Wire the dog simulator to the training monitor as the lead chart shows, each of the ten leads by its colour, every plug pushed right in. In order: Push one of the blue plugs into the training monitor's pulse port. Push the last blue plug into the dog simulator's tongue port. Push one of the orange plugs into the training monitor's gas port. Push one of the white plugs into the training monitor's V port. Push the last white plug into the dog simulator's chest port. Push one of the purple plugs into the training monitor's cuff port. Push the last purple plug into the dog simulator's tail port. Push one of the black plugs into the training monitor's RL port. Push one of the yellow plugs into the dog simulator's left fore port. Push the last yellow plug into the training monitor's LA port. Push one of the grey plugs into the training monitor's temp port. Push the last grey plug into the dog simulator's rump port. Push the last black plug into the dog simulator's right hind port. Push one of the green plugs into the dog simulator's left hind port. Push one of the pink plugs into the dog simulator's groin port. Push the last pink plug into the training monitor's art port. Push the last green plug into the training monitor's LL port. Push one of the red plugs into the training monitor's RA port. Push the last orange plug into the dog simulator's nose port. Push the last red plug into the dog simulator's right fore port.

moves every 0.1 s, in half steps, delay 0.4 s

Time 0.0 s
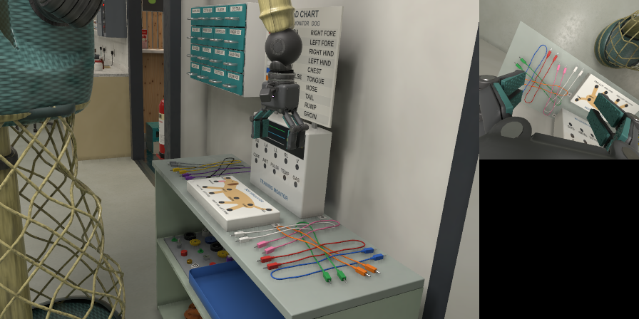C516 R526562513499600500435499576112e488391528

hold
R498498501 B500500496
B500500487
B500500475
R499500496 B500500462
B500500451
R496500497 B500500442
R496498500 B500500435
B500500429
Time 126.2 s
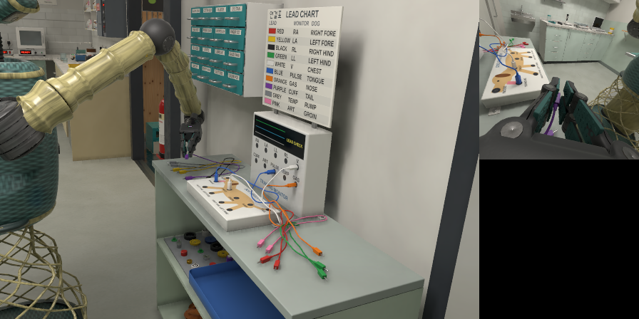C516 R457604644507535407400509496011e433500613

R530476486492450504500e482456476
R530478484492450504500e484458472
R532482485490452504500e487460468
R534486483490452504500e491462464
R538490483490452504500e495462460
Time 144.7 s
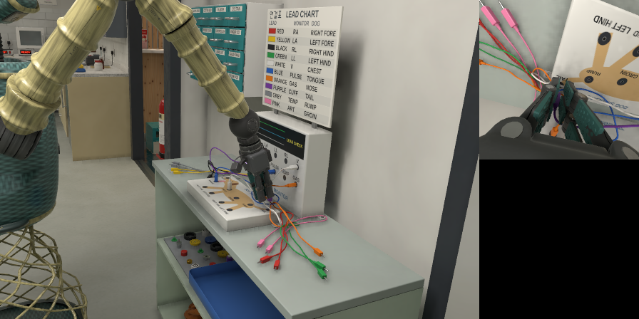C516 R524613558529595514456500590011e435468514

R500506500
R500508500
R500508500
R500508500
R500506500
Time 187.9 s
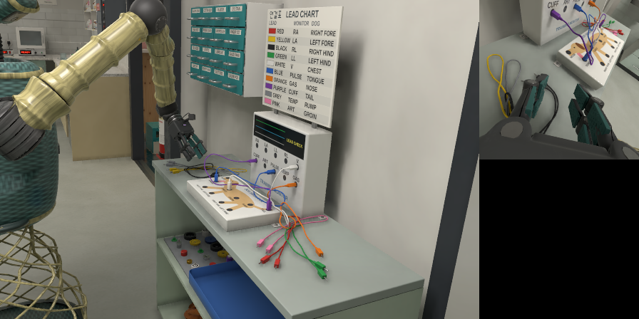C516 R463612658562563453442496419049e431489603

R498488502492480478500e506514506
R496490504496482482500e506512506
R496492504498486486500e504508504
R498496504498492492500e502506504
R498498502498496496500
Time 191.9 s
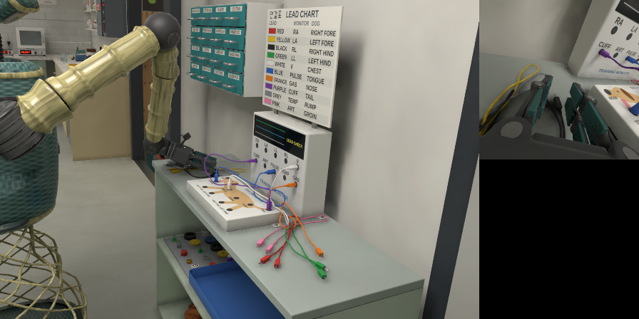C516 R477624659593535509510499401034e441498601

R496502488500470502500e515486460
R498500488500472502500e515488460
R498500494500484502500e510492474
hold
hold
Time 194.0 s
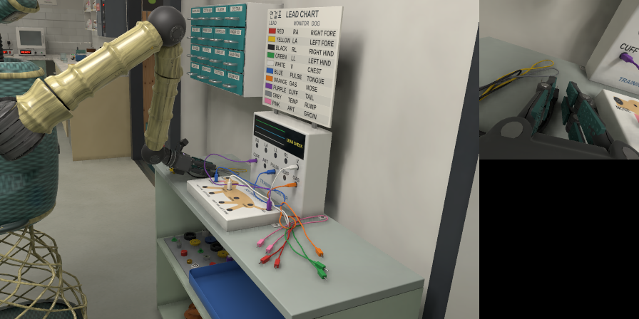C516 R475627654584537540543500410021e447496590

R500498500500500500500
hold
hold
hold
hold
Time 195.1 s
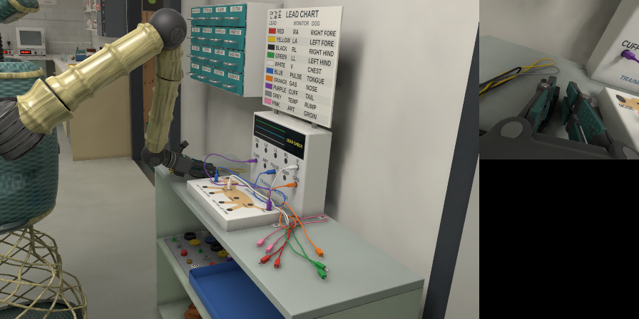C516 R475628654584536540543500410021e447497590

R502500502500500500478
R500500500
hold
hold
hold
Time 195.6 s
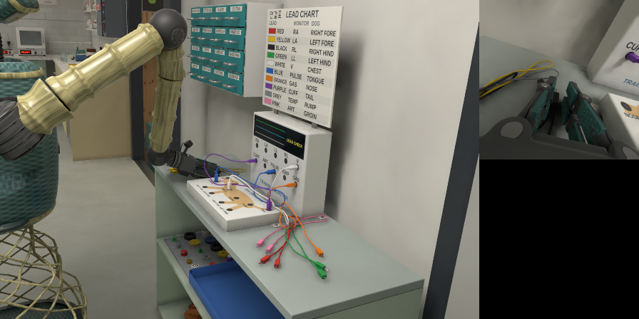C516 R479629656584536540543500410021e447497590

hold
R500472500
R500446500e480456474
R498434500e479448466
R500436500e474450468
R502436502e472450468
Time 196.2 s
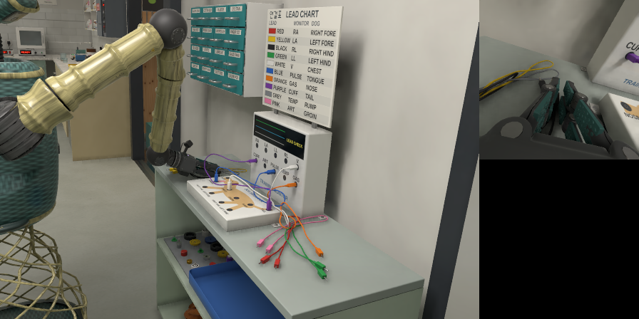C516 R479628656584536540543500410011e446495589

R500436500e471452468
R500434500e469452466
R500440500e471458468
R500464500
hold
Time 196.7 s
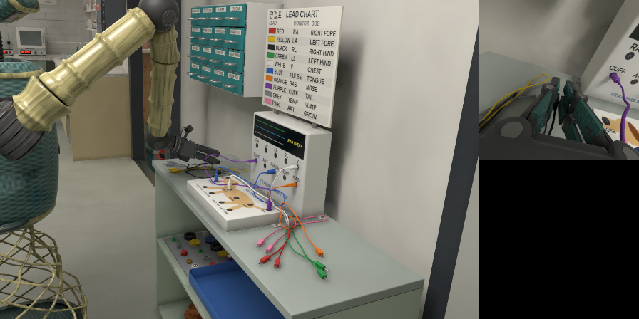C516 R479610656584536540543500410011e439480580

hold
hold
hold
R500498500
R502498498
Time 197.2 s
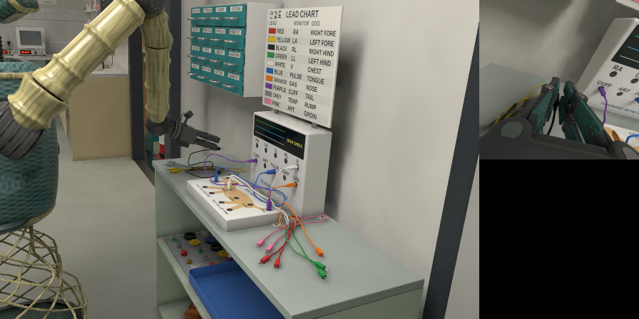C516 R479600656584536540543500410011e435474575

R508494488498500498500
R516486476496500498500e502492476
R525480466492500498500e507488458
R535476453490502496500e505484446
R541470441488502494500e501482436
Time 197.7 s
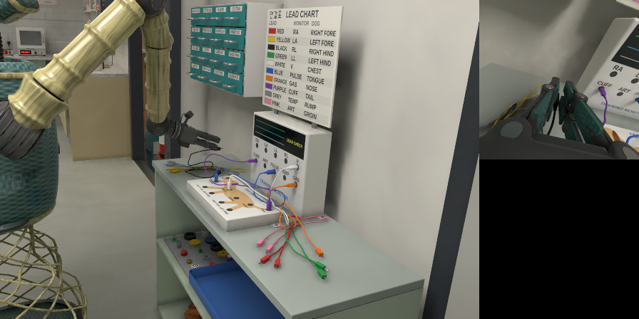C516 R480600656584536540543500410011e435474575

R543464429486500492500e499478424
R547460417482500492500e497476414
R547462405480502492500e493478408
R546462397478502490500e490480402
R542462391476502488500e488482396
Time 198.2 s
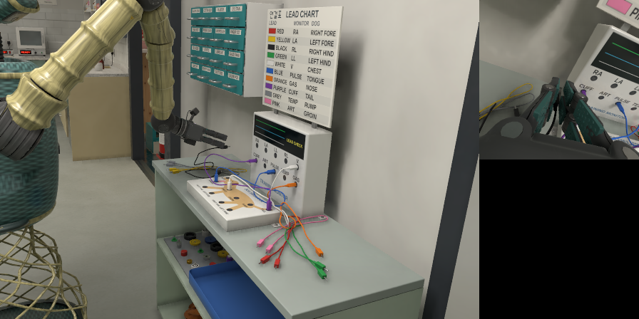C516 R487595645586536537542491410011e436470563

R536466387476502488500e486486396
R530474386474502490500e484492398
R522480392474500490500e486498402
R514486402478500490500e487504412
R507492414480502490500e489508422
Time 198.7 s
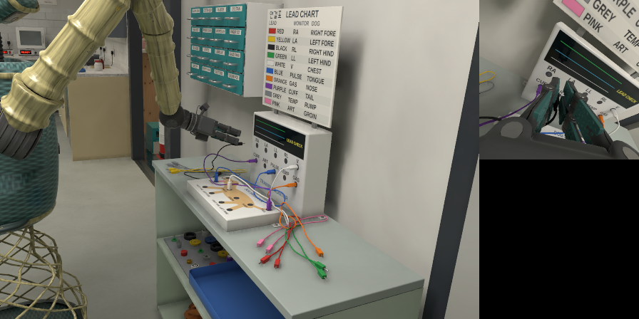C516 R501583615589534529540467414011e433464530

R505496428482502492500e491512432
R501498442484500492500e493510444
R499500456488500494500e497510456
R499502468492500496500e499510468
R498502480496500498500e498506478
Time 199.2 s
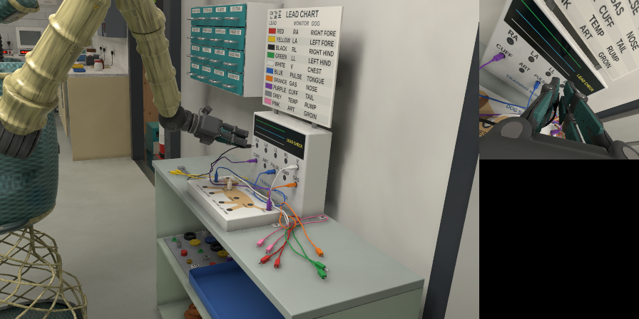C516 R505579590592531523537448423011e430465509

R498500492498500498500e500502490
hold
hold
hold
R516510508504500502500e526532470
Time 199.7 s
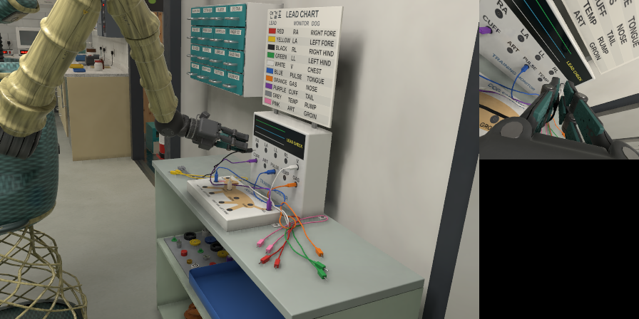C516 R505580578594528521534439429011e429468497

R534522515510500506500e551570437
R546530515518498510500e557598411
R548530517526498512500e556618399
R548526519528498512500e551624407
R554524521526498510500e543608431
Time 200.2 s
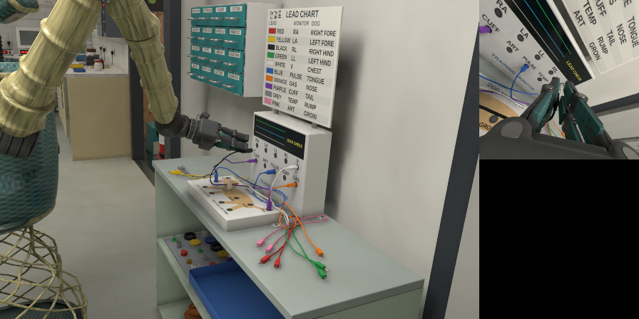C516 R507581580593529520534440427011e435475491

R554520521522498508500e533582459
R542512519514498504500e522546484
R528502516e514516504
R518498512e508502510
R514498508e506502508
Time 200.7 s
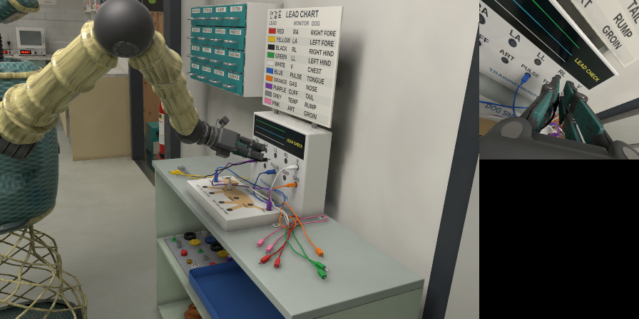C516 R522589584590534527540462417011e447503472

Re502500504
hold
hold
hold
hold
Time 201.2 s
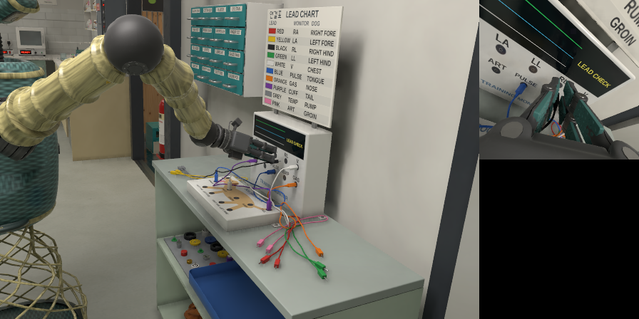C516 R528590587589534529541466415011e450505473

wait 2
R502500502500502500500
R504500504500506500500
R506500506500508498500
R506498506500510498500
R506500504500508498500
R504500504
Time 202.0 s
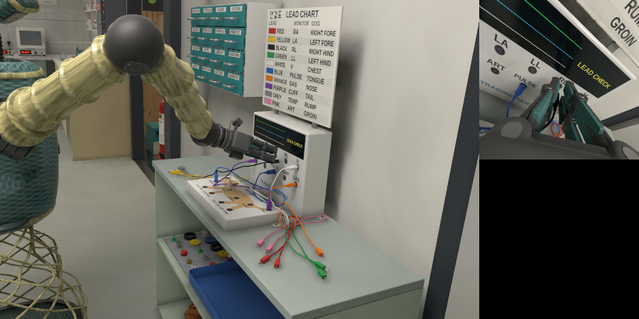C516 R529590587590534529540466415011e450504474

R504498504
R504498502
R504498504
R504500504
R504500504
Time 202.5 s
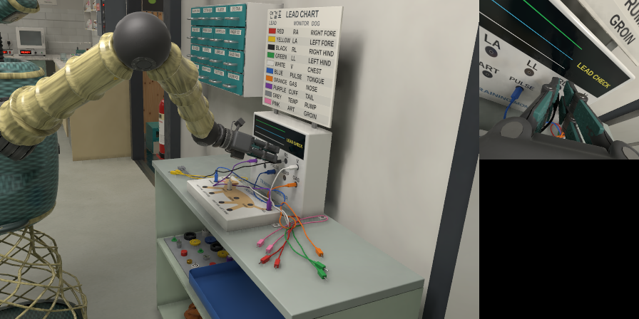C516 R531590589592533523534466413011e452503480

R504498504
R506498504
R506498504
hold
hold
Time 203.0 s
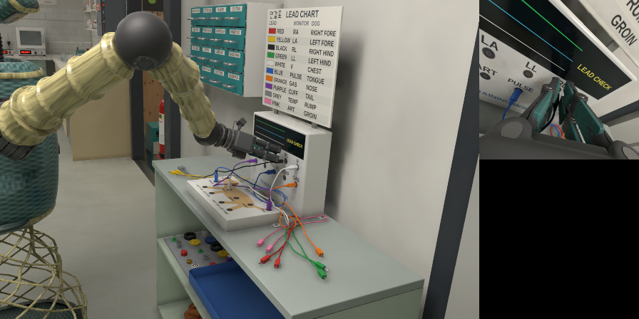C516 R532590589592533523534466413011e453503481

R504500504
R508500504
R512498506
R514498506
R516500508
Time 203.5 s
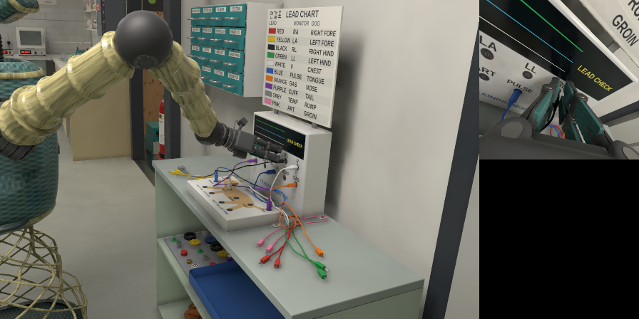C516 R533590589592533523534466413011e453502482

R518500510
R522500510e510514500
R502502500502498498500e500506494
Re498504494
hold
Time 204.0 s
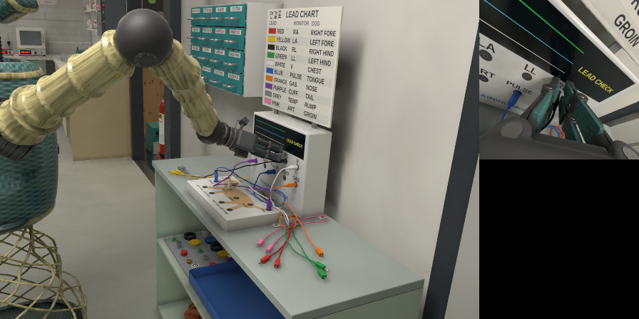C516 R533590590591535522534465413011e453501483

hold
R502500504500500500500
hold
R502498502502500498500
R502498500
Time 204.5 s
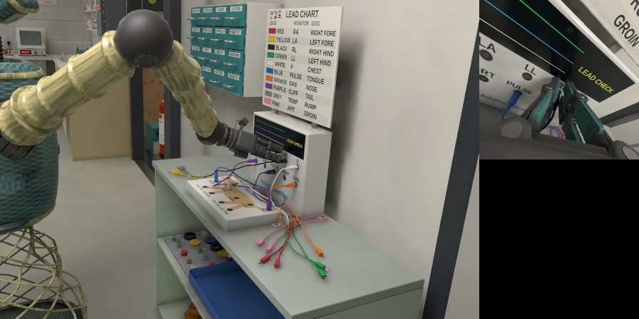C516 R533590590591534523535466413011e453502482

R502498498
hold
R502498500500500498500
hold
hold
hold
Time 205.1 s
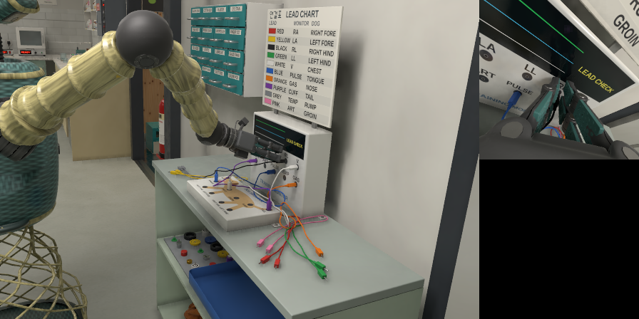C516 R533590590591533524535466413011e453502482

hold
R502498502
R500500506
hold
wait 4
R500502506502498498500e508526482
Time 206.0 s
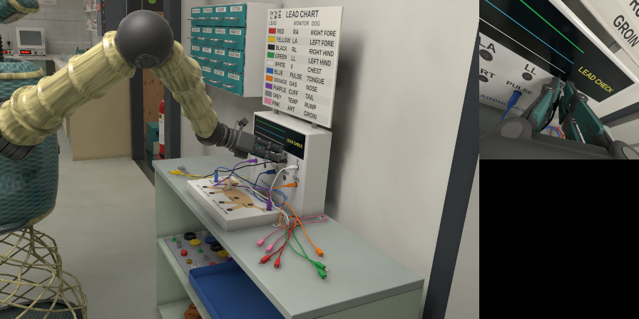C516 R533590590592533523534466412011e453502483

R500502506502496496500e517568454
R498504510504494496500e521604434
R496506514e521626430
R500502508e513632430
R502500502e503592450
Re498538478
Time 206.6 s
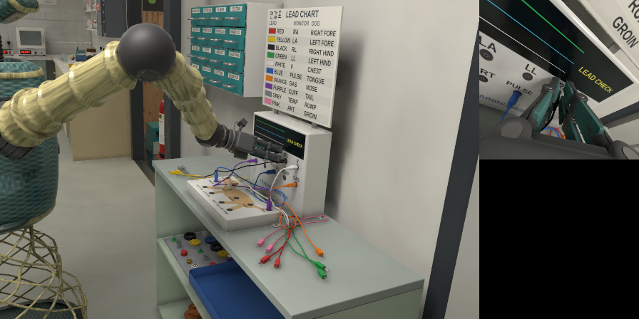C516 R533590590593530523533465412011e456514475

hold
hold
R502500504
R502500500510496506500
R504498498518492510500
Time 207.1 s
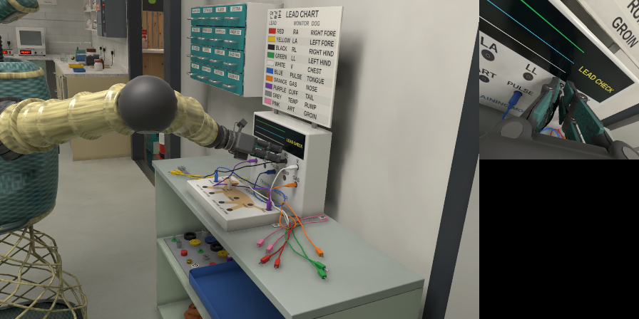C516 R533590590592530525534466413011e458532465

R502498498514494508500
hold
R500500504500500500500
hold
hold
hold
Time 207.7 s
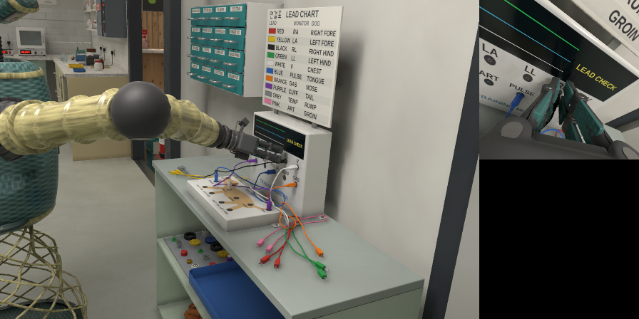C516 R533590589589532531540475412011e455535460

R502500502
R504500502
R508500504
R512500506
R514500508
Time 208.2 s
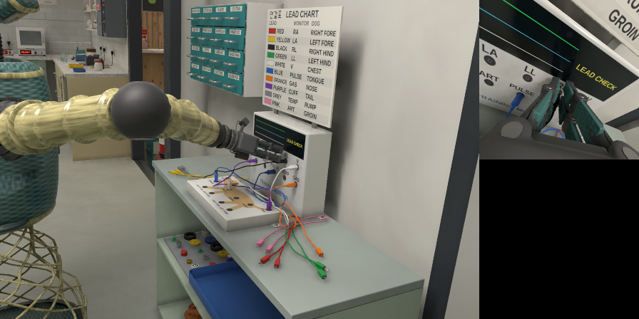C516 R533590589589532531539475411011e455535460

R518502508
R522502510
R502502502500500500500
R500502500502500498500
hold
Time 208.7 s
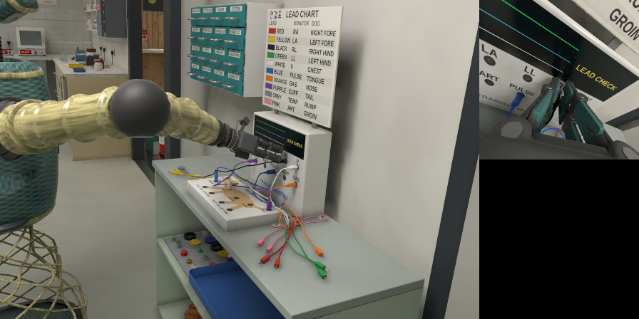C516 R534589589589534530540475412011e455534461

hold
hold
hold
R500500500
hold
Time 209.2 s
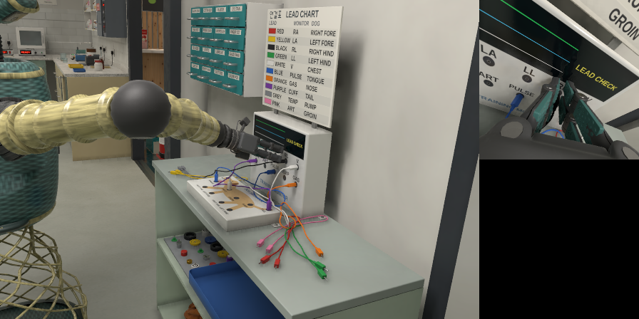C516 R534590589589533531539476411011e455534461

hold
hold
hold
R500500502500500500515
hold
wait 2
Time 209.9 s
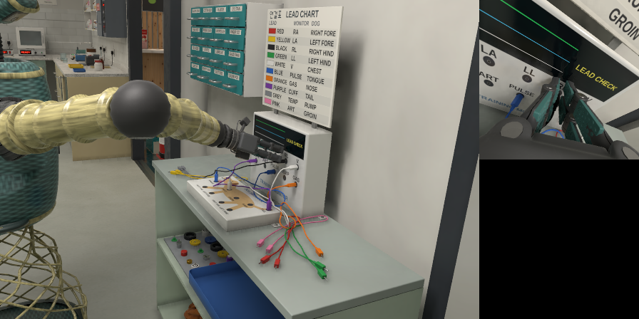C516 R534590589589533531540476411011e455534460

R498502500
R498508498500494500500
R498508496500492500500
hold
hold
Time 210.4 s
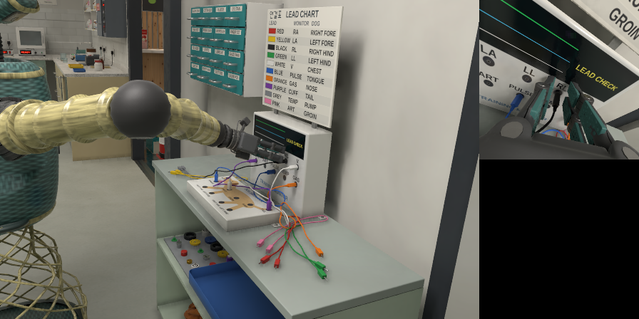C516 R534590589589533531540476411026e455534460

hold
hold
hold
hold
hold
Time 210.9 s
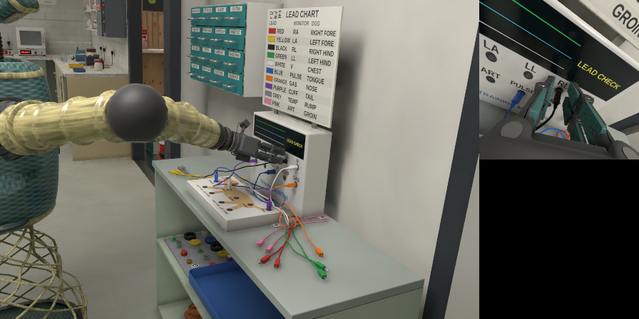C516 R534591589588533534543476413026e454536458

hold
R498500502500500500474
hold
hold
R500498500
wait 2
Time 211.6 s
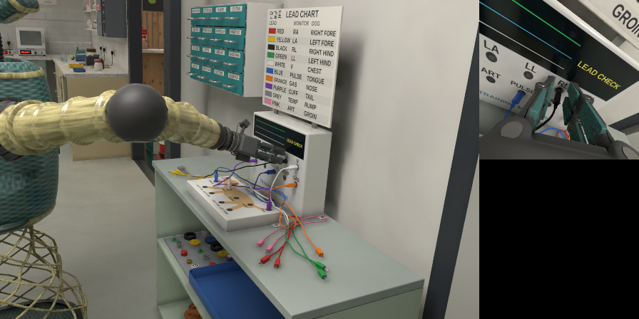C516 R534591589588533534543476413021e454536458

hold
hold
R500498502
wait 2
R504498504
R508498506
R512498508500500498500
